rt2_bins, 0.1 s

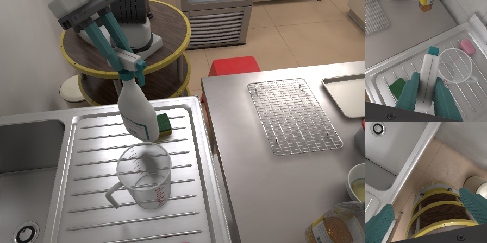R 512 31 378, 0 0 -100, 0 -100 0, 110. L 394 491 422, -3 50 -87, 100 6 0, 24. Camera 640 848 750, -47 -40 -79, -62 79 -3

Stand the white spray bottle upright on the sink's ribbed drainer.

0 128 128 128 128 128 128 0 142 117 126 128 128 121 255
